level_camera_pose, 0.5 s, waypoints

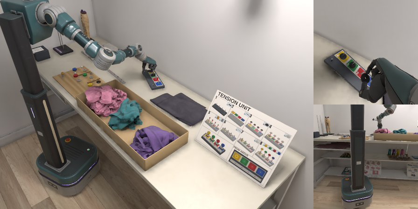R -51 932 1617, -1 100 -1, 89 1 45, 14, tips 17 27 106, 18 68 108, 6 45 63, -10 43 56, -22 42 51. Base. Camera 1827, 0 60 80, 100 0 0
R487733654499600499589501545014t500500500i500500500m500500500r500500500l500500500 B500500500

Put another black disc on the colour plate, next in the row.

R499737658500600499585500553000t501509496i500491497
